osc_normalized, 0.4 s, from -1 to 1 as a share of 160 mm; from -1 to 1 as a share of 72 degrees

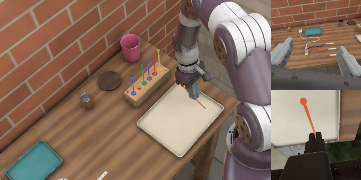R 143 -511 73, -14 25 -96, -72 -69 -7, 2. L 335 44 300, 62 -73 -29, -78 -56 -27, 94. Camera 276 134 1098, 5 -55 -83, -100 3 -8

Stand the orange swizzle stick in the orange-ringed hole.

[0.209, -0.009, 0.162, -0.193, -0.100, 0.009, 0.99, 0.000, 0.000, 0.000, 0.000, 0.000, 0.000, -1.00]
